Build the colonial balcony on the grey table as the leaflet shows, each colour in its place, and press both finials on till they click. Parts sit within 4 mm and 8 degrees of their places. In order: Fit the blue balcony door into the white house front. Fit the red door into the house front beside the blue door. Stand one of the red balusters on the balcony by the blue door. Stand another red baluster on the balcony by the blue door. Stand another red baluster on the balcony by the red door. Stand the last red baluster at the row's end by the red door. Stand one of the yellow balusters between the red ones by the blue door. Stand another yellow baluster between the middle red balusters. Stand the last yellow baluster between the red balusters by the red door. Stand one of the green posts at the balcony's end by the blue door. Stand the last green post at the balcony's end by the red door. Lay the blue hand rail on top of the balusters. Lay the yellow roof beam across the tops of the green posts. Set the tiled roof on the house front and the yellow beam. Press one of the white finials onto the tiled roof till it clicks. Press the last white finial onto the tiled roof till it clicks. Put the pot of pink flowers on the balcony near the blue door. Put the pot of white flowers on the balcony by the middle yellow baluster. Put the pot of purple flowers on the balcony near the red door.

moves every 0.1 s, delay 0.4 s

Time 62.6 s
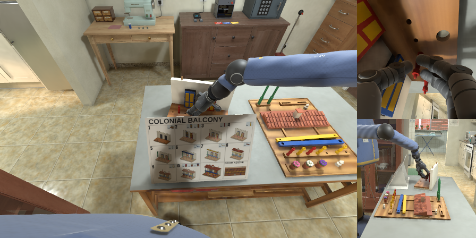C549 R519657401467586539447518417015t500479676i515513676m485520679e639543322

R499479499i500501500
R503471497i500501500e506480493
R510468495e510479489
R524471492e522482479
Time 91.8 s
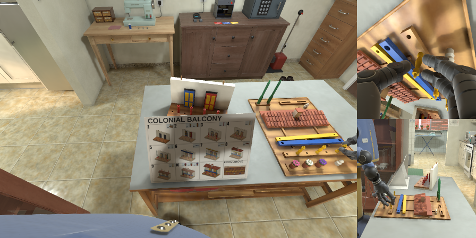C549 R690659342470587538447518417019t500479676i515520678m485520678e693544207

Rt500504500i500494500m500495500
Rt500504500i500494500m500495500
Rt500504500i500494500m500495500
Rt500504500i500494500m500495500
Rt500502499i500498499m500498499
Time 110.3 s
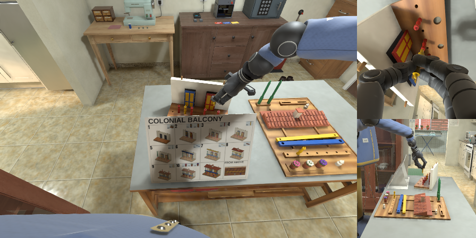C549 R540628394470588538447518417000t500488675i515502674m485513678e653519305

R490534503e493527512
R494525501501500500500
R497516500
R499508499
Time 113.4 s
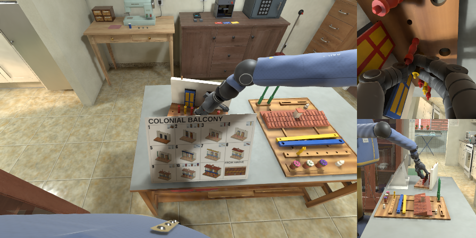C549 R528657399469586540447519418000t500487676i515502675m485514679e644539318

Rt500495501i500512503
Ri500510503m500502500
Ri500506502
R499498500i500504501
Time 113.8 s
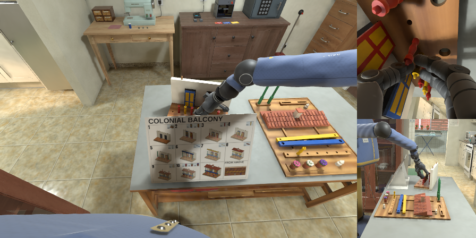C549 R528657399470586540447519418007t500483676i515506674m485518678e644540318

R499489499e500493499
R499478499e504485495
R504469497e507481491
R512466494500501500500e513480485
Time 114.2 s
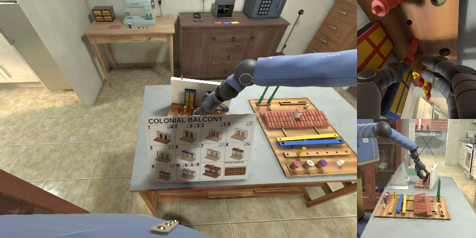C549 R528657399470586540447519418018t500479677i515518678m485520678e644539318

R525469489500502500500e522481476
R537473485500502500500e530484467
R544476482500502500500e534487461
R545475481500502500500e534488458
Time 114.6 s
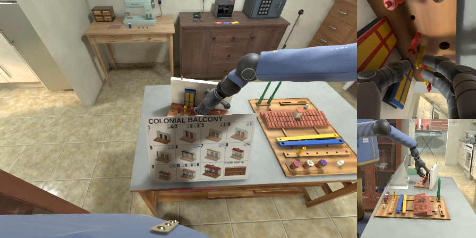C549 R530647398470586540447520418019t500479677i515520678m485520678e646531315

R545477480499503500500e532489457
R545480479499503500500e531492455
R546484478499504500500e530495454
R548487477499504499500e530499452
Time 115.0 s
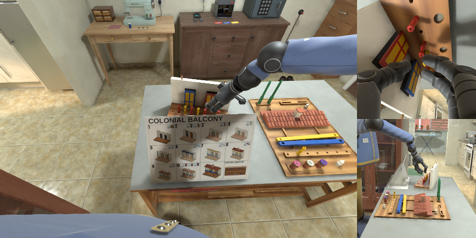C549 R546636392471586542444520420019t500479677i515520678m485520678e660524299

R547492475499505499500e528502452
R546496474499506500500e526505451
R546499472499506500500e524505449
R547502472500506499500e522509449
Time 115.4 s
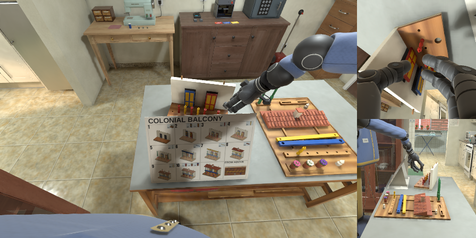C549 R566628383473586543440519423019t500479677i515520678m485520678e672521280

R545504472500506499500e520511449
R545506471499507499500e519513448
R544508471499507499500e516515449
R543509471499507500500e514515448
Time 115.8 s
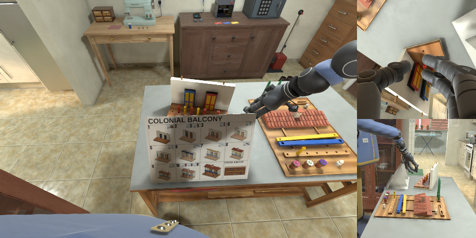C549 R586627372476586544434519428019t500479677i515520678m485520678e683523258

R544510471499507500500e512516447
R545510471499507499500e510517447
R544512471500507499500e507518448
R542513472500507499500
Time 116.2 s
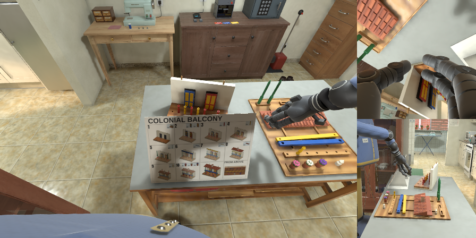C549 R606630360481587546427519434019t500479677i515520678m485520678e689529237

R539515475499506499500
R535518478499505500500
R527521484500504500500
R519523488
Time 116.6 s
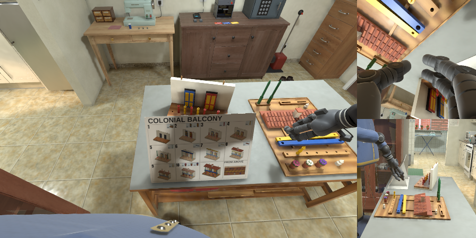C549 R625636348486587548421519442019t500479677i515520678m485520678e692536215

R509520494
R503515498e500504498
R499508499
hold
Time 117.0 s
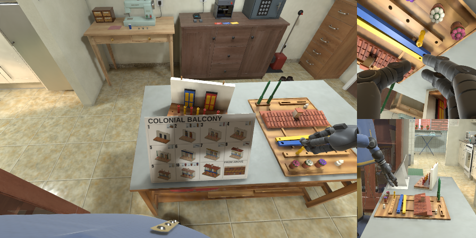C549 R639645340489587548417518447019t500479677i515520678m485520678e693543203

hold
hold
R499508500
R499518500
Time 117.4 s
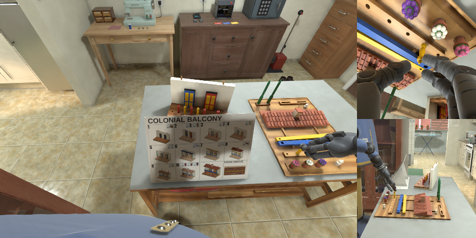C549 R641651339489587548417518447019t500479677i515520678m485520678e693544203

R499520499
R498514499500500500500
R498507499
hold
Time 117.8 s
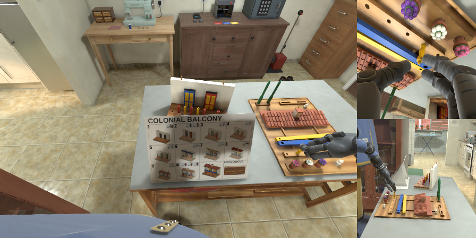C549 R641653339489587548417518447019t500479677i515520678m485520678e693545204

hold
Rt500505500i500496500m500496500
Ri500495500m500495500
Rt500506500i500495500m500495500
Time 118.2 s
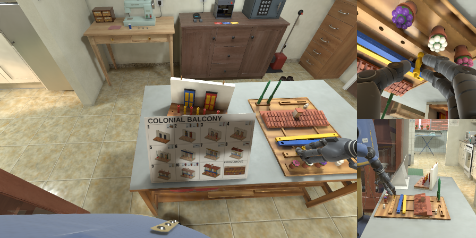C549 R641659339489587548417518447019t500479677i515520678m485520678e693546205

Rt500505500i500495500m500495500
Rt500505500i500495500m500495500
Rt500501500i500495500m500499500
Ri500495500
Rt500502499i500499500m500497499
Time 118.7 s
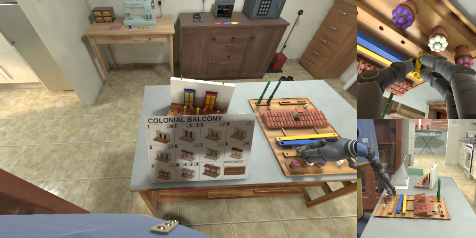C549 R641659339489587548417518447008t500484677i515515678m485516678e693546205

Rt500508497i500497498m500493497
Rt500513495i500494497m500489496
Rt500514494i500492496m500487495
R499497500
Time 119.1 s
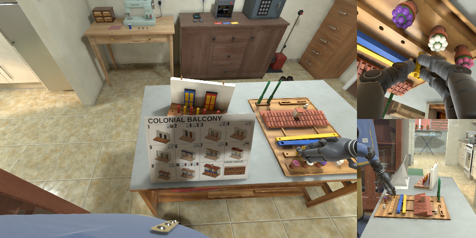C549 R641659339489587548417518447004t500486677i515509678m485515679e693546205

R499495499m500485494
R499487499
R498478500
R493471503e499489502
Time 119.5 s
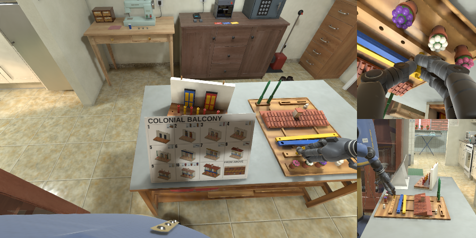C549 R641659339489587548417518447000t500490676i515504675m485515679e693546205

R486469507500499500500
R475474515500497499500
R465482520499496500500
R458485525499495500500
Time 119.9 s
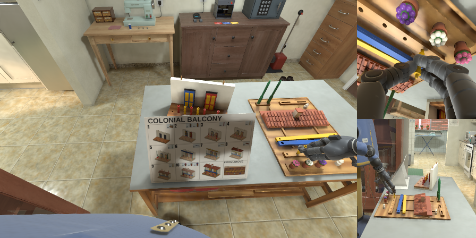C549 R641653339489587548417518447000t500490676i515503675m485515679e693544204

R454484527500494500500e496485548
R452484528501494500500e494484549
R452484527500494500500e492483549
R452485527500494500500e489486551
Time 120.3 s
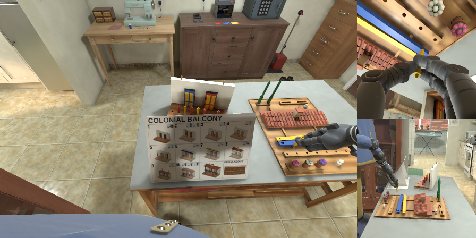C549 R630643346487587547419518444000t500490676i515503675m485515679e693538218

R453485528500494500500e488487549
R453485528501493500500e486488547
R453485528501493500500e484488546
R452485527500494501500e482489546
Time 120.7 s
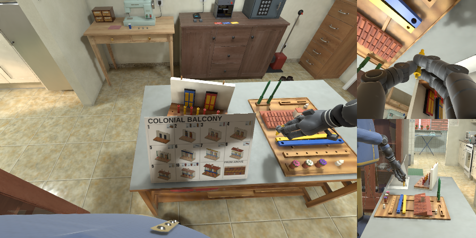C549 R610637358483587546424518437000t500490676i515503675m485515679e689530241

R452485528500494501500e480488545
R452486528500494500500
R452488527501494500500
R451491528501493500500e476497543
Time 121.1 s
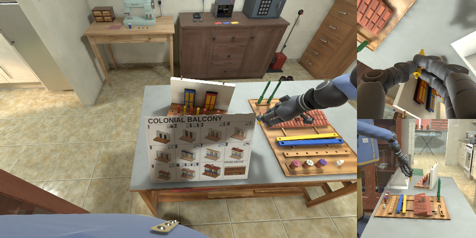C549 R590632370479587544431519430000t500490676i515503675m485515679e681524262

R452496528500493500500e473498544
R453505527500494500500e473504543
R457515524501495501500e474511539
R466528518501496501500
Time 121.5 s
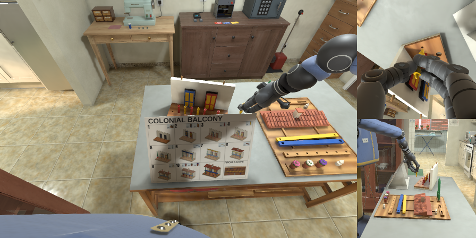C549 R570627381475587542437518424000t500490676i515503675m485515679e670519282

R477538512501497500500
R486539507501498500500
R490534504501498500500e495525512
R494525501e499518506
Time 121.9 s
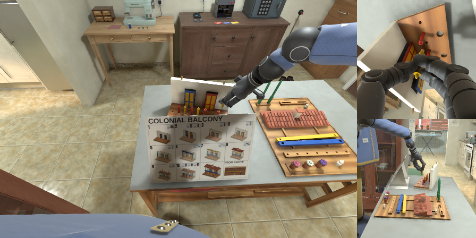C549 R552631392471587539444518419000t500490676i515503675m485515679e659522299

R496516499t500510496m500484494e500514503
R499507499e503509499
Re503505498
R500499500
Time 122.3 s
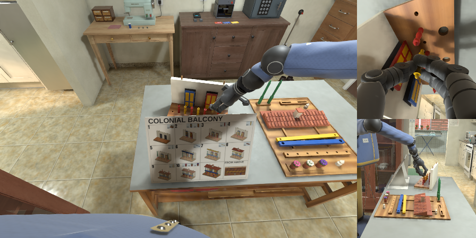C549 R546647396470587539447518417000t500490676i515503675m485515679e655532306

hold
hold
hold
R499500500
